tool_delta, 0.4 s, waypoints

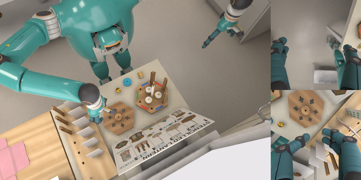R -178 843 220, -2 100 -2, -35 -2 -94, 28, tips 0 -23 146, 12 22 147, -12 22 147. L 362 778 555, 0 100 0, -88 0 -47, 126, tips 0 75 145, 12 -74 147, -12 -74 147. Base. Camera 1885, -3 93 36, 100 3 0

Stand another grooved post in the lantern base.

R408572503502499555501t500500500i500500500m500500500 L500500501500500500500 B500500500
